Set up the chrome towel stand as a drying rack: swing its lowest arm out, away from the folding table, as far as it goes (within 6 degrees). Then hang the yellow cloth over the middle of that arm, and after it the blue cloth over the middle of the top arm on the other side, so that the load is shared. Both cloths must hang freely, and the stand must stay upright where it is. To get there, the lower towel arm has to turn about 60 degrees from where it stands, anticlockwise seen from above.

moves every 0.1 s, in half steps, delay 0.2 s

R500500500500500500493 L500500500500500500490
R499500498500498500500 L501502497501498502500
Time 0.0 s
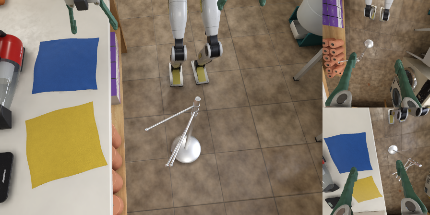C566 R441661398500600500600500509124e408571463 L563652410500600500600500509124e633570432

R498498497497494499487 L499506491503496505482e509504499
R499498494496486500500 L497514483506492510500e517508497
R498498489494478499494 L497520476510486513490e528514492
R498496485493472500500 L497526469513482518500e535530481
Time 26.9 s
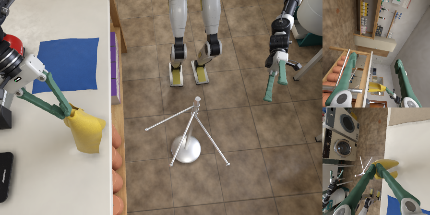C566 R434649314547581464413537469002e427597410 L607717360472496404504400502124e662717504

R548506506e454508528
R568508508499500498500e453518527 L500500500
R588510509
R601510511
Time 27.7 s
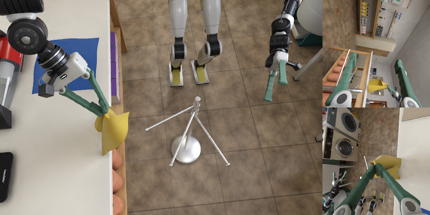C566 R464653317546581463412537470002e414604416 L607717360472496404504400502124e662717504

R598544496501494497500
R594552492499494498500
R593556490499494498500
R593558490500494500500
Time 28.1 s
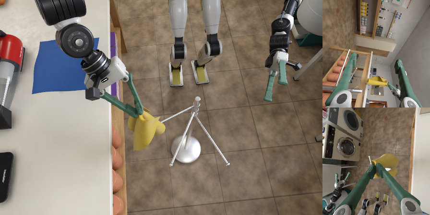C566 R486662317548580465413538467002e420609410 L607717360472496404504400502124e662717504

R593560487498494501500
R590560487499494503500
R588560486499494506500
R586562483496494509500
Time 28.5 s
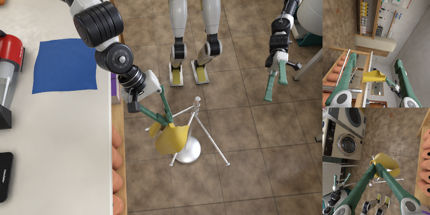C566 R507675315549581467415537463002e431615402 L607717360472497404504400502124e662717504

R583568482497492514500
R579570480496490517500
R572572484497492518500
R565574491497494518500
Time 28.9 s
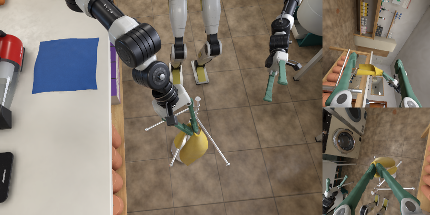C566 R526689311545584469414530458002e451620394 L607717360472496404504400502124e662717504

R546578502497494518500
R530582514497496518500
R513588525496498517500
R504592533496500517500
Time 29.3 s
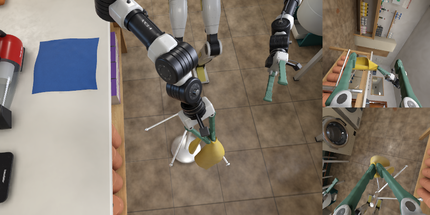C566 R539706310534589470414517453002e468626391 L607717360472496404505400502124e662717504

R503588536497500514500
R509582537497500514500
R518570536498500513500e524526501
R529556539499500510500e533518501
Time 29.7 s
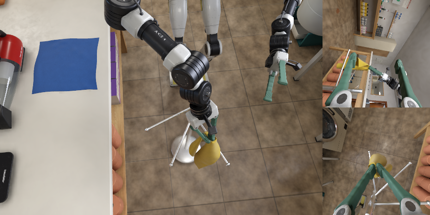C566 R540726318524592468413506452002e471635391 L607717360472496404504400502124e662717504

R545536538
R554524538
R558524537
R560528533
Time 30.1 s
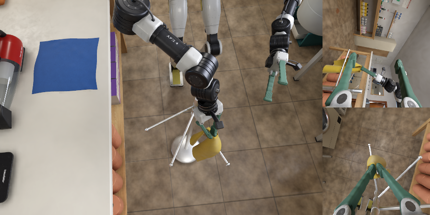C566 R548737326519593467412501452002e478639391 L607717360472496404504400502124e662717504

R557536531
R553542529
R545548524
R540554523
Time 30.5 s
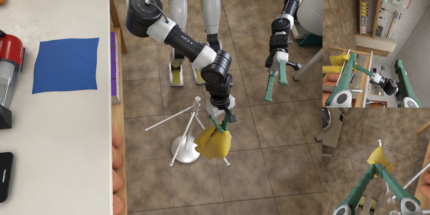C566 R560744334519593467412501452002e488644393 L607717360472496404504400502124e662717504

R532562518
R523568511
R510572505498500501500
R503572501
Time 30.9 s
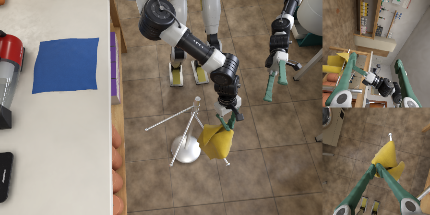C566 R568757338519593468412501452002e497654397 L607717360472496404504400502124e662717504

R496564498
R491554496
R491540496
R493526497
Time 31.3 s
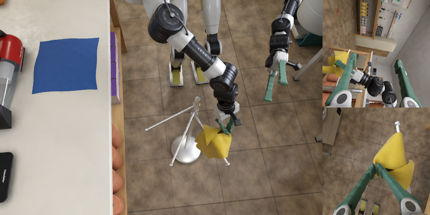C566 R569772338518593467412500452002e502663401 L607717360472497404504400502124e662717504

R497512499
hold
R500500500
hold
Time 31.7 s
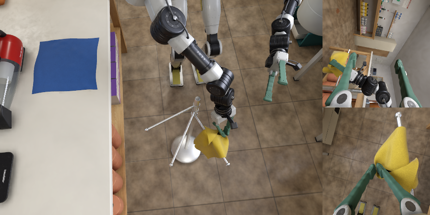C566 R568777338518593467412500452002e503666402 L607717360472496404504400502124e662717504

hold
hold
hold
hold
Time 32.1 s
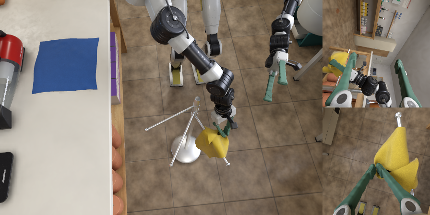C566 R568777338518593467412500452002e503666403 L607717360472496404504400502124e662717504

hold
hold
hold
hold
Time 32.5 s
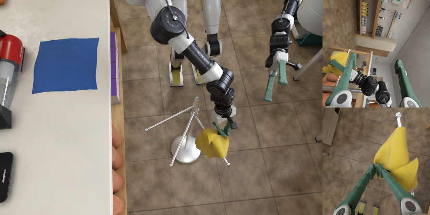C566 R568777338518593467412500452002e503666403 L607717360472496404504400502124e662717504

hold
hold
hold
hold
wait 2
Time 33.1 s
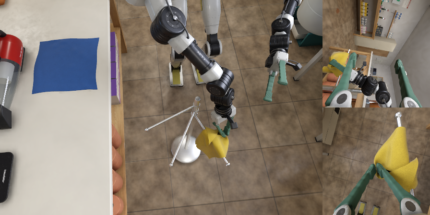C566 R568777338518593467412500452002e503666403 L607717360472496404504400502124e662717504

hold
hold
hold
hold
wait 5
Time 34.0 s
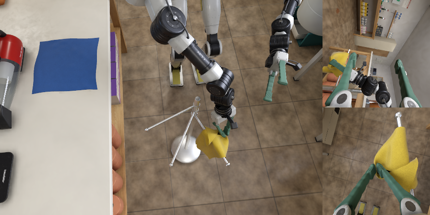C566 R568777338518593467412500452002e503666403 L607717360472496404504400502124e662717504

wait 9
R500500500500500500540
R500500500500500500540
R500500500500500500540
R500500500500500500540
R500500500500500500533
hold
hold
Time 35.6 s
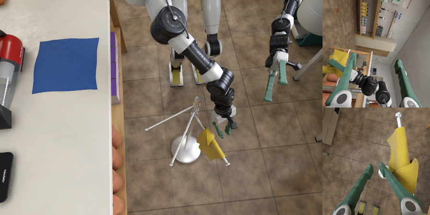C566 R568777338518593467412500452034e503666403 L607717360472496404504400502124e662717504

hold
R501498502
R507492503
R510482505
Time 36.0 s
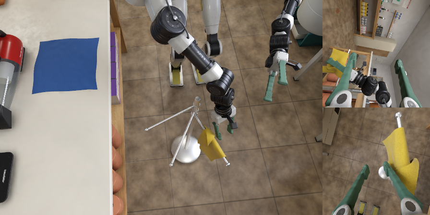C566 R568777338518593467412500452046e503666402 L607717360472496404504400502124e662717504

R518466510
R523450511
R523434511503500501500
R518422510
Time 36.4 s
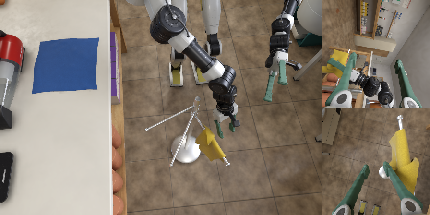C566 R571771339518592467412500452046e502661401 L607717360472496404504400502124e662717504

R509410506
R498402501502500499500e474432476
R487396494501504497500
R477396493502510496500
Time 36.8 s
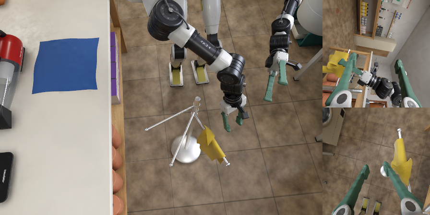C566 R574753341518593467412500452046e498648396 L607717360472496404504400503124e662717504

R467398492503516493500
R459400490504520491500
R453402489505524490500
R450402488504526488500
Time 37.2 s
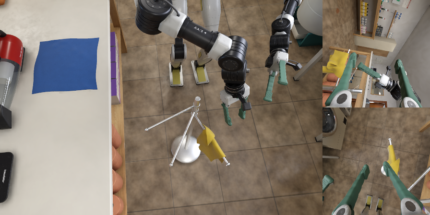C566 R568730340519592466409504460046e486636392 L607717360472496404504400502124e662717504

R449404489504526488500
R444412492505526490500e440452502
R433426494505528490500
R422440496504532491500
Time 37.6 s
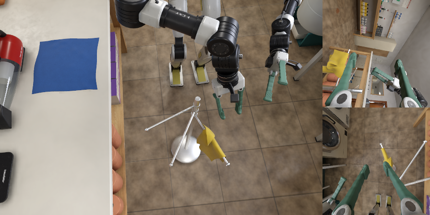C566 R557708337521591464403514478046e472625391 L607717360472496404504400502124e662717504

R409458497505534492500e432458511
R398474499507534493500e427456514
R395478501507536493500e424462521
R392484503507536493500e421470525
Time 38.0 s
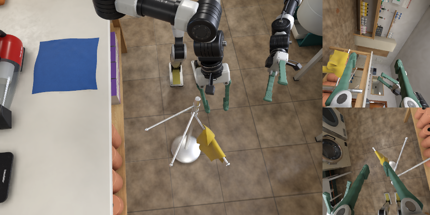C566 R539696336519591462402521503046e456617394 L607717360472496404504400503124e662717504

R392480500506536494500e426464529
R390486504507536493500e432472530
R392482503507536493500e432470535
R392482503507536493500e438472536
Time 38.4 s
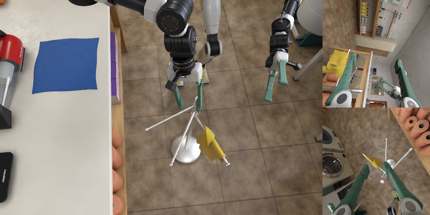C566 R515692337513591462408526530046e439610400 L607717360472496404504400502124e662717504

R392482503506536494500e438486536
R390484504506536494500e440484539
R393484505507536493500e448474541
R395486508509534495500
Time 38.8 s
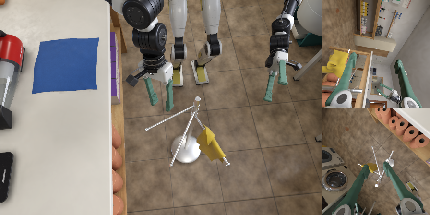C566 R491688337508593463422529555046e424606408 L607717360472496404504400502124e662717504

R397492519507532496500e451488542
R397498528509530495500e449486548
R399504538511528495500
R402510546512526497500
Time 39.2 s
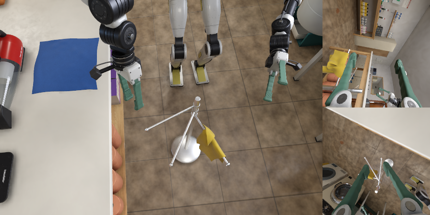C566 R467686340504594467440529575046e412603418 L607717360472496404504400502124e662717504

R404512550512526497500
R403512552511526495500
R403512552511526495500e454516552
R403514552512524497500e460512550
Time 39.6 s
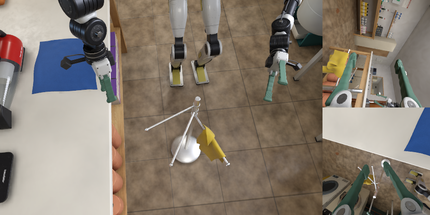C566 R445688350501597474458524588046e400607429 L607717360472496404504400502124e662717504

R405514551512524497500
R405514551512526497500
R405514551512524497500e473506545
R407518548512522497500e480494540
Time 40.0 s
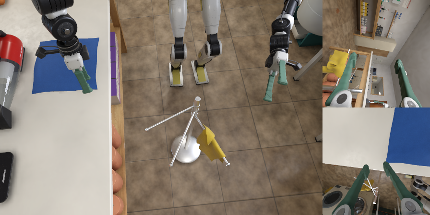C566 R424691362501598483477517596046e391611440 L607717360472496404504400502124e662717504

R418524539513520499500e489498523
R431532528513514499500e497500507
R448536515513508502500e504504491
R462536507511504503500e509502480
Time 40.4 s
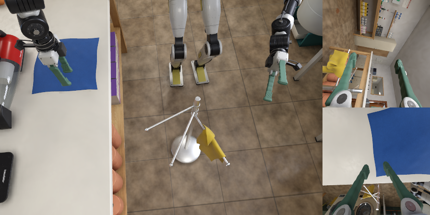C566 R404696371501600492493508599046e388611446 L607717361472496404504400502124e662717504

R478528502508502502500e509502480
R487518498504500502500
hold
hold
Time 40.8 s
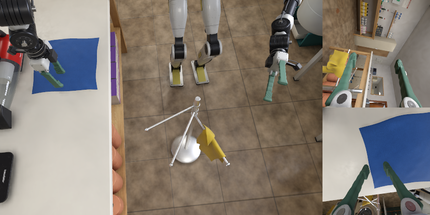C566 R397703373501600499496501600046e390612443 L607717360472496404504400502124e662717504

R500500500500500500500
hold
R500502500
R502510499
R503518498
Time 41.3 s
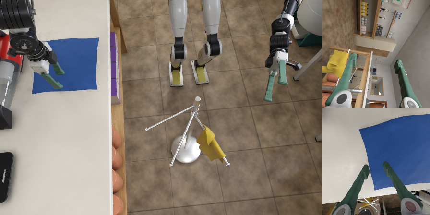C566 R396703373500600499495501600046e390612443 L607717360472496404504400502124e662717504

R503526498
R503530498503498501500
R502528499
R502520499500500500500
